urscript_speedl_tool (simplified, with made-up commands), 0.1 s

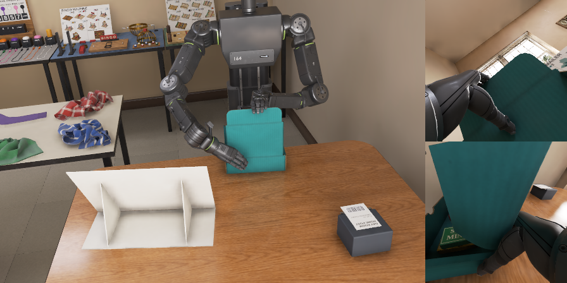R 18 859 1440, 26 86 45, 87 0 -49, 81, tips 13 -10 103, 17 89 104, 4 90 105, -11 90 102, -23 87 86. L 105 681 1416, -8 45 -89, 4 89 45, 81, tips 13 10 103, 18 -89 104, 4 -89 105, -10 -90 102, -23 -88 85. Base. Camera 1666, -4 47 88, 100 8 0

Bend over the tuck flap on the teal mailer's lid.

right: speedl(in_tool([0.005, -0.001, 0.000, 0.00, 0.00, 0.00]), a=5)
right: rq_move(0)
right: set_thumb([0.000, 0.000, 0.000])
right: set_index([0.000, 0.000, 0.000])
right: set_middle([0.000, 0.000, 0.000])
right: set_ring([0.000, 0.000, 0.000])
right: set_little([0.000, 0.000, 0.000])
left: speedl(in_tool([0.004, 0.006, -0.018, 0.57, 0.00, 0.02]), a=5)
left: rq_move(0)
left: set_thumb([0.000, 0.000, 0.000])
left: set_index([0.000, 0.000, 0.000])
left: set_middle([0.000, 0.000, 0.000])
left: set_ring([0.000, 0.000, 0.000])
left: set_little([0.000, 0.000, 0.000])
set_base([0.000, 0.000, 0.00])
